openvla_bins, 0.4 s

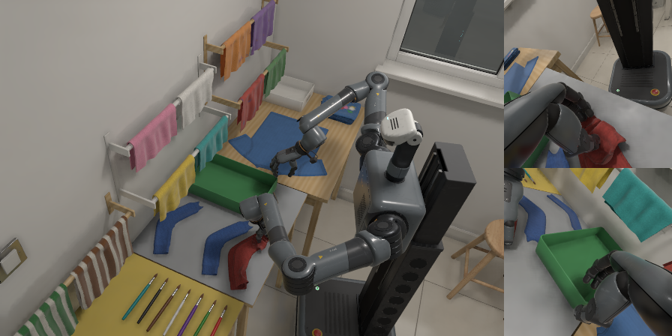R 132 24 1760, -6 73 69, -100 -9 0, 40, tips 17 19 123, 26 75 124, 6 75 124, -15 75 121. L 47 276 1648, -20 78 60, -76 26 -59, 32, tips 17 -24 123, 26 -71 124, 6 -74 124, -15 -71 121. Base. Camera 1346, 7 -73 -68

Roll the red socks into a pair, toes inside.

128 128 128 128 128 128 106 128 128 128 128 128 128 128 128 128 128 128 128 125 129 126 125 125 131 67 128 126 128 128 131 128 128 132 128 128 131 128 128 128 128
